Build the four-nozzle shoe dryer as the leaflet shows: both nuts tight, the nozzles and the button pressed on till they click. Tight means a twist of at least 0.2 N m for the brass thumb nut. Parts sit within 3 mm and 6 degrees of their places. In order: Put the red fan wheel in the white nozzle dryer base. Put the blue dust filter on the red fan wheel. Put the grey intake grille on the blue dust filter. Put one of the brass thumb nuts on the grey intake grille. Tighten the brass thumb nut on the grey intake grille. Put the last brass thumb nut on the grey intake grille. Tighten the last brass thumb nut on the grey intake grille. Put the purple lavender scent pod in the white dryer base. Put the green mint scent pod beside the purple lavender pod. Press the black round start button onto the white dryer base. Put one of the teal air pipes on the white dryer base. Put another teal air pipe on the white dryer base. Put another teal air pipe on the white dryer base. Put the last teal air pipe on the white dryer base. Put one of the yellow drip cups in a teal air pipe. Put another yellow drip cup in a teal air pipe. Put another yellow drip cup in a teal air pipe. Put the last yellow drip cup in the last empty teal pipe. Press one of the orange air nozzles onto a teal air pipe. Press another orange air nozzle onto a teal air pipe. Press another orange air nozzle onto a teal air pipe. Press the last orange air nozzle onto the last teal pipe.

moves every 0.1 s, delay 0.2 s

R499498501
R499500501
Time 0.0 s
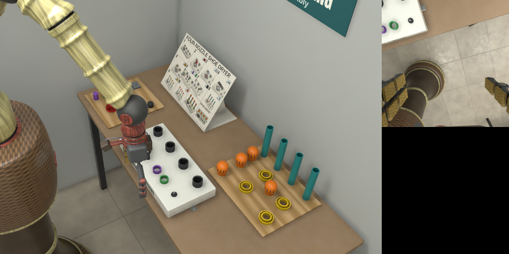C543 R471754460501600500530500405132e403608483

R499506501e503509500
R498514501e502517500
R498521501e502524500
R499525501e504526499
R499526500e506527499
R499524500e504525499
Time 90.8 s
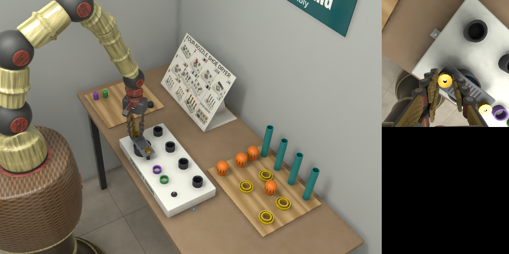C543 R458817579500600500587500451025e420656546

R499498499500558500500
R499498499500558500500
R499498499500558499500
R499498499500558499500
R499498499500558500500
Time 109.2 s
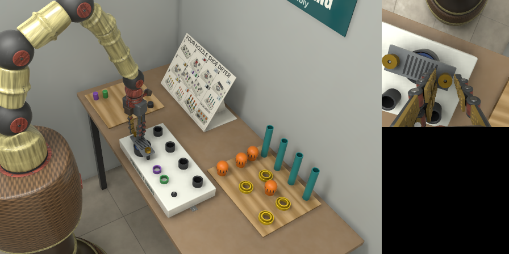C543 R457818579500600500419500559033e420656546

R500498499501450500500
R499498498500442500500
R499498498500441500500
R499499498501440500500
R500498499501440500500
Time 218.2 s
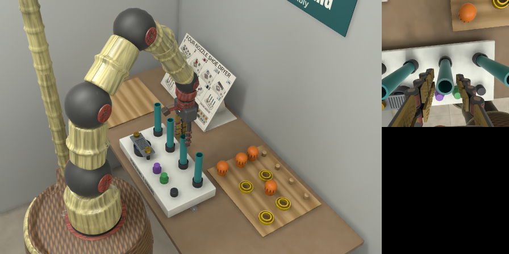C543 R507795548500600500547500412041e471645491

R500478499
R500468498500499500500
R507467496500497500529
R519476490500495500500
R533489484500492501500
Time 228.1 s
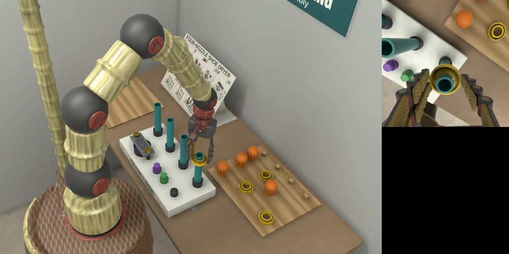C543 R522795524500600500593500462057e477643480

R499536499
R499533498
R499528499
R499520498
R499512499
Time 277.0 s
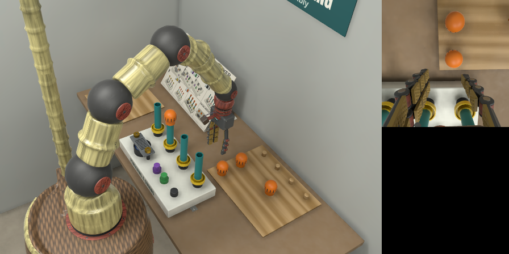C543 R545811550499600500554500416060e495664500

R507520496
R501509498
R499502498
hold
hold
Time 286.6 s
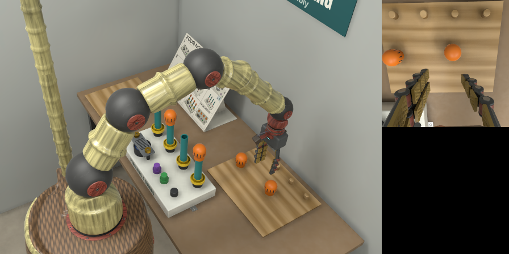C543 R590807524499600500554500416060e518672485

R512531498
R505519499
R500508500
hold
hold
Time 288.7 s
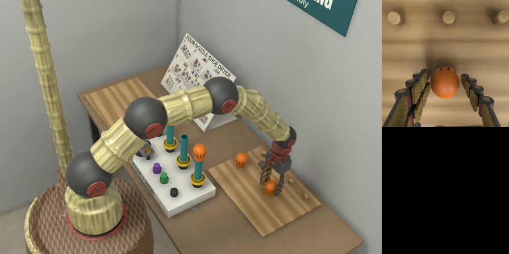C543 R596835523500600500554500416060e528694488

hold
R498493499
R496487500
R488479503
R477474506
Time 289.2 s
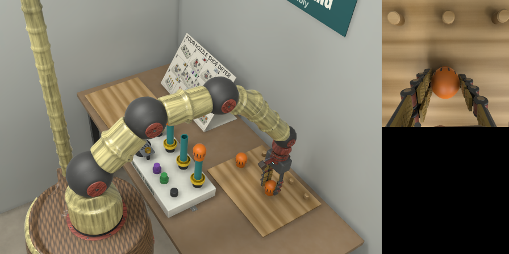C543 R596835523500600500554500416048e528693488

R467467509
R461462511
R457461512
R456461512
R456462512
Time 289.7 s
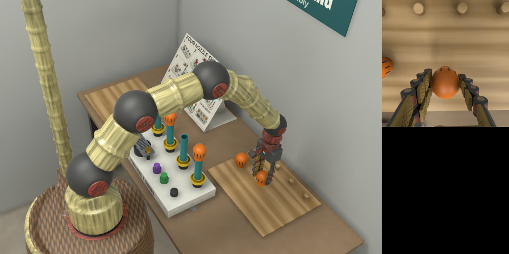C543 R582820527501600500554500416048e515674489

R456463513
R456464513
R455463513
R454464513
R454465513
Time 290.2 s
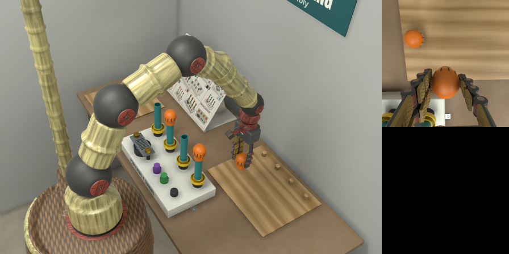C543 R560802533501600500554500416048e498657488

R454466513
R453467513
R452468514
R451470514
R450472514
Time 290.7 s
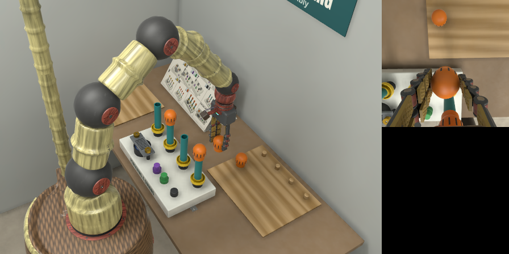C543 R539787539501600500554500416048e483646485

R450477514
R455488513
R462499511
R476509507500500501500
R489512503
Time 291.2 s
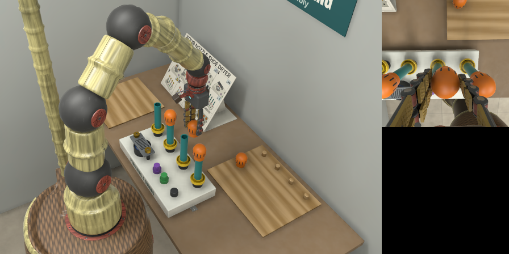C543 R512776546501600500554500416048e466637482

R497509499
R499502499
hold
hold
hold
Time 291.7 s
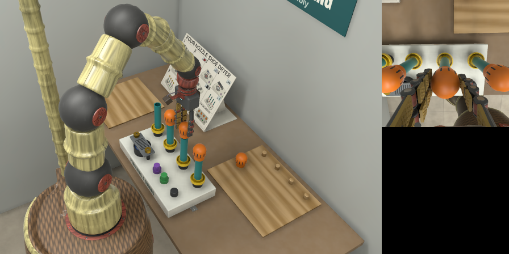C543 R508780547500600500554500416048e466638484

R498501499
R498505499
R498507498
R499506498
R499506498
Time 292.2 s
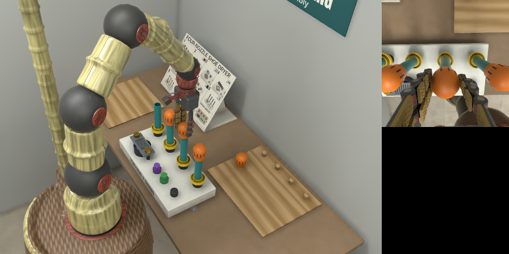C543 R507782547500600500554500416048e466639485

R499506498
R499507499
R498508498
R498510498
R498511498
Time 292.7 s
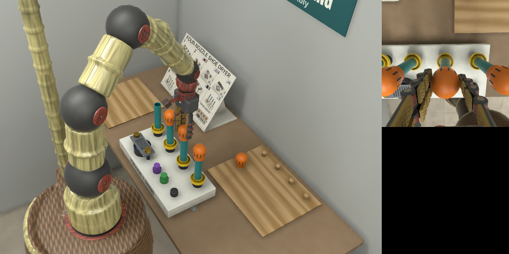C543 R508784548500600500554500416048e467640486

R498514498
R498516498
R499512498500500500490
hold
hold
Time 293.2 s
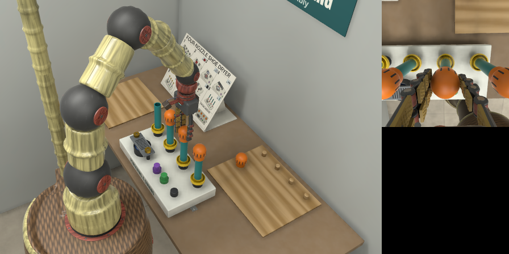C543 R508786548500600500554500416048e468641487

hold
hold
hold
hold
R497505496
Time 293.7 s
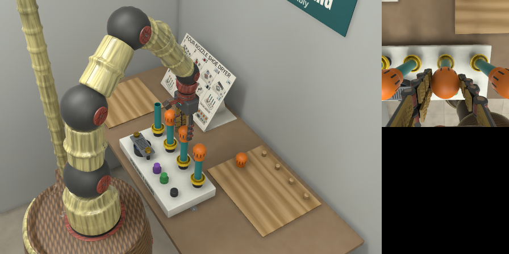C543 R508786548500600500554500416047e468641488

R497500496500500500513
R497499496
hold
hold
hold
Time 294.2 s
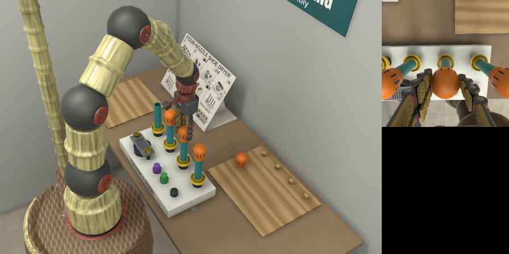C543 R508786548501600501554500416047e467641486

R499498499
hold
hold
R499497499
R499491498
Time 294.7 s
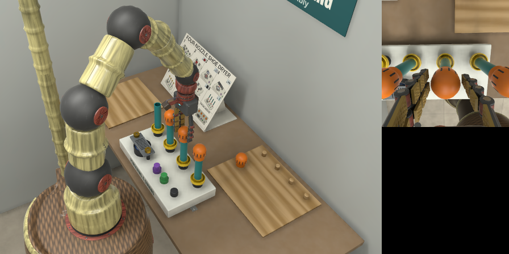C543 R507786547500600500554500416061e468641487

R499483498
R500470499
R501461499
R507461501
R516471501
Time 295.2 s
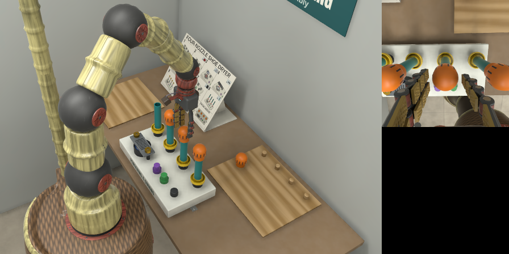C543 R507778547500600501554500416061e466638484

R532489505
R545505507
R551518508
R551524508500500500500
R548528507
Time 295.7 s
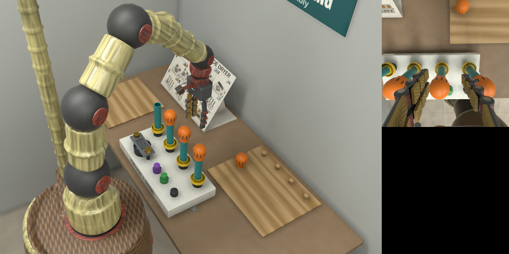C543 R521771550500600500554500416061e469637483

R547530506
R545533506
R544535506
R542538506
R541540506
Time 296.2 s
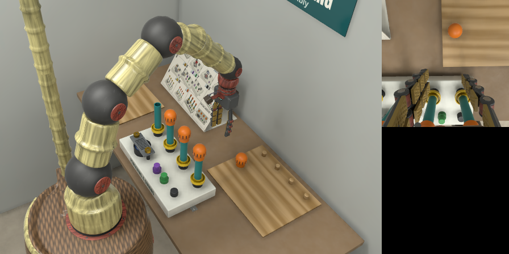C543 R546787555499600500554500416061e487651494

R538543505
R534545505
R527545503
R520543503
R511533501
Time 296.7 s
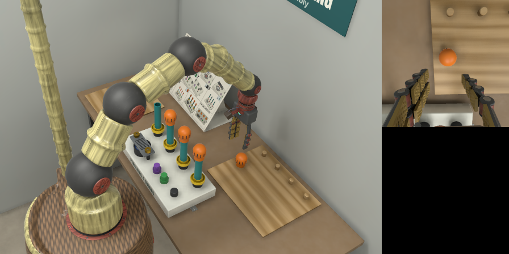C543 R567811560499600499554500416061e506676504

R505521500
R501508499
R499502499
hold
hold
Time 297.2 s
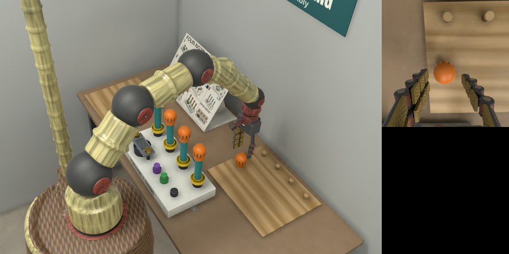C543 R570822560500600500554500416061e510684507

R499505499
R498512500
R498522499
R499527500
R499525498
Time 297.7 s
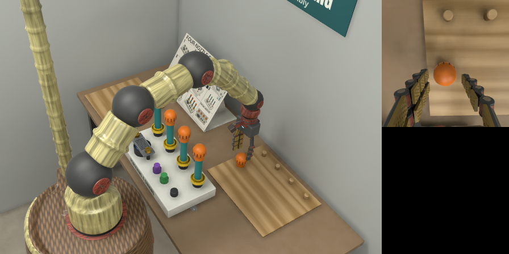C543 R570825561500600500554500416061e511685507

R499517499500500500480
R499507499
R499502499
hold
hold
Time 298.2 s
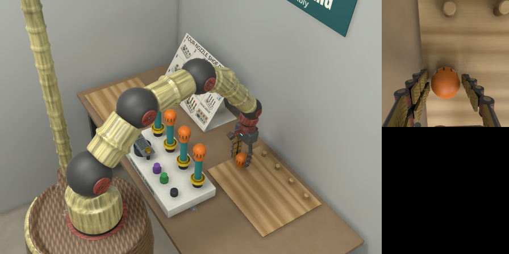C543 R570835561500600500554500416057e513693509

hold
hold
hold
hold
R498492499
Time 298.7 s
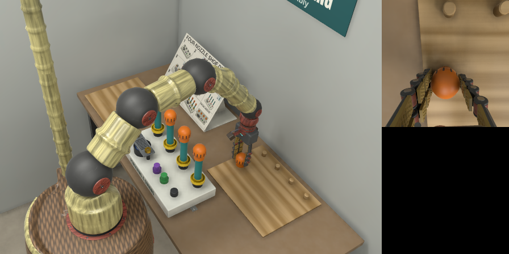C543 R570835561500600500554500416048e513693509

R496484500
R486473504
R475466508
R465461513
R460459516
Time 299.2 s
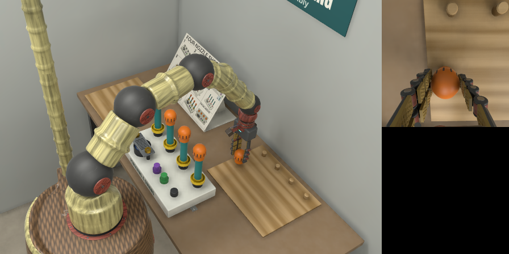C543 R565827562500600500554500416048e508685509

R457460517
R457462517
R456463517
R456463517
R455464518
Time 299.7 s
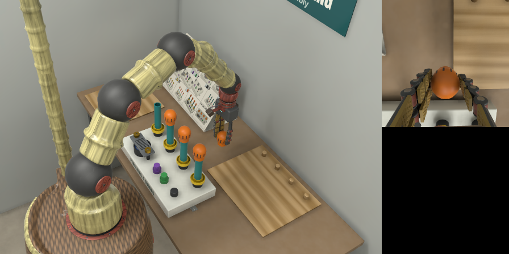C543 R544808570501600500554500416048e493669509

R454465518
R453465518
R453466518
R453467518
R452469519
